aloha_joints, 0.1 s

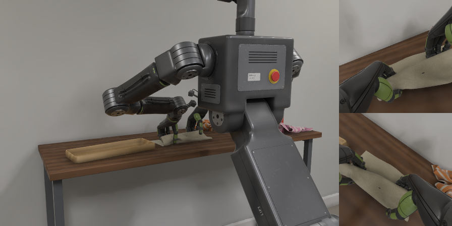R joints 46 31 -55 98 51 -81 49, 465 -81 32, -37 18 -91, 92 17 -34, 67, tips 15 6 124, 21 87 125, 4 89 125, -13 89 121, -27 90 109. L joints 58 33 -91 115 15 -79 107, 451 56 18, 11 -22 -97, -97 -23 -6, 20, tips 14 -26 124, 21 -60 125, 4 -62 126, -13 -64 122, -28 -57 109. Torso joints 405. Base. Camera -835 729 376, 88 -45 -16, -46 -89 0
[1.016, 0.580, -1.597, 2.007, 0.264, -1.386, 1.872, 0.21, 0.014, -0.026, 0.124, 0.021, -0.060, 0.125, 0.004, -0.062, 0.126, -0.013, -0.064, 0.122, -0.028, -0.057, 0.109, 0.804, 0.534, -0.968, 1.717, 0.884, -1.414, 0.847, 0.69, 0.015, 0.006, 0.124, 0.021, 0.087, 0.125, 0.004, 0.089, 0.125, -0.013, 0.089, 0.121, -0.027, 0.090, 0.109, 0.405, 0.000, 0.000, 0.000]

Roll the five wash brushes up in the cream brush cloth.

[1.014, 0.579, -1.598, 2.004, 0.262, -1.386, 1.874, 0.05, 0.015, -0.029, 0.124, 0.021, -0.059, 0.125, 0.004, -0.060, 0.125, -0.013, -0.063, 0.122, -0.027, -0.057, 0.109, 0.756, 0.575, -0.968, 1.804, 0.819, -1.366, 0.886, 0.69, 0.015, 0.006, 0.124, 0.021, 0.087, 0.125, 0.004, 0.087, 0.125, -0.013, 0.088, 0.121, -0.027, 0.089, 0.109, 0.405, 0.000, 0.000, 0.000]
